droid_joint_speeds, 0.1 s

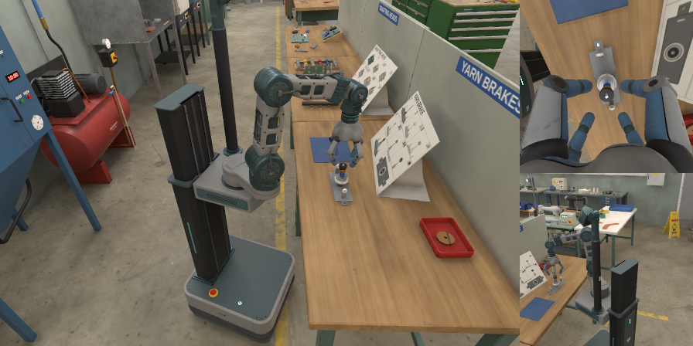R joints 29 -72 0 110 0 69 79, 439 136 145, 0 0 -100, 81 -59 0, 70, tips 0 -45 157, 45 0 157, 0 44 158, -45 0 158. Torso joints 580. Base. Camera 561 -870 827, -34 72 -61, 92 40 -4

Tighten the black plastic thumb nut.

[-0.30, -0.45, -0.28, -0.02, 0.67, -0.12, -1.17, 0.56, 0.000, 0.000, 0.000, 0.000, 0.000, 0.000, 0.000, 0.000, 0.000, 0.000, 0.000, 0.000, 0.000, 0.000, 0.000, 0.00]
